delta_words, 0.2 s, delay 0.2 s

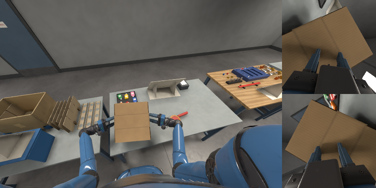R 82 739 408, -91 17 37, 4 94 -34, 50. L -228 738 377, 83 16 53, -3 -94 34, 51. Base. Head -9 47. Camera 941, 0 73 68, 100 0 0

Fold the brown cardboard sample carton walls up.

R left 2 up 10 near 30 tipaway 21 ccw 2 tipleft 2 close 1 L right 19 up 10 near 31 tipaway 21 tipleft 2 close 1 B500500500
